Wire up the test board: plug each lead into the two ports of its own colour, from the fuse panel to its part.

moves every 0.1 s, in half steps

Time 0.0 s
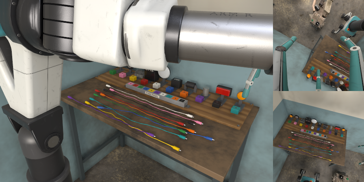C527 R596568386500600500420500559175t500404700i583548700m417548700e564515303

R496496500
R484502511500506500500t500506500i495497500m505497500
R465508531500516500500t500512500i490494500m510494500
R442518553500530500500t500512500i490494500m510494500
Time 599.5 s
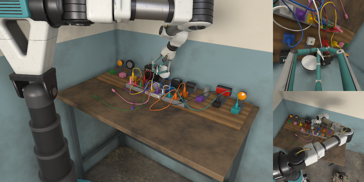C527 R532622552468585541447448567007t500490697i508504698m491505698e550521437

R497534488
R496550485494498498500
R497552488
R495546496
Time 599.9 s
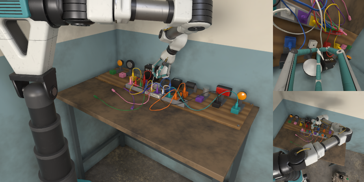C527 R532628550468586539446450568007t500490697i508504698m491505698e550523439

R496538500498500499500
R496528505
R496518505
R497514507
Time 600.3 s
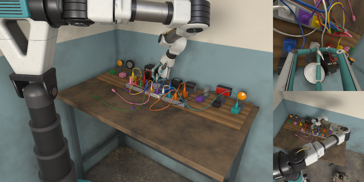C527 R531634551468587538446450568007t500490697i508504698m491505698e549525442

R495510507
R495508502
R494506498
R498504495
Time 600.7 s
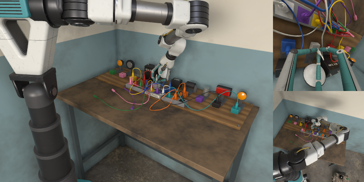C527 R531636552469587538446450568007t500490697i508504698m491505698e549526444

R502504496
R500504500
R497506503
R494506499
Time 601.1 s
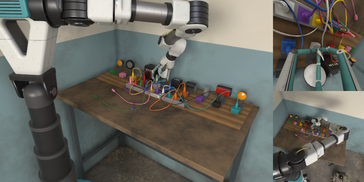C527 R532636552469587539446450568007t500490697i508504698m491506698e549526444

R492506494
R497506492
R501508494
R499508497
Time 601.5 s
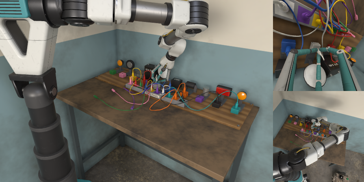C527 R531636552469587539446450568007t500491697i508504698m491506698e549526444

R496508498498500499500
R494508498
hold
R495508496
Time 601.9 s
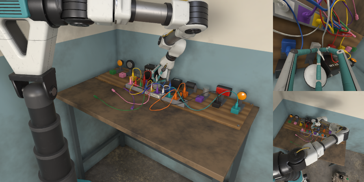C527 R532637552469587539446450568007t500491697i508505698m491506698e549526444

hold
hold
R498508495500500504500
R498508495501500509500
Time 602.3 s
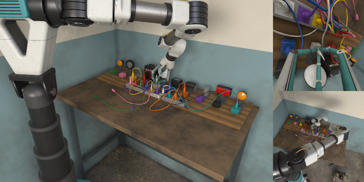C527 R532637552468586539447450568007t500491697i508505698m491506698e549526444

R501510494502500510500
R498514495
hold
hold
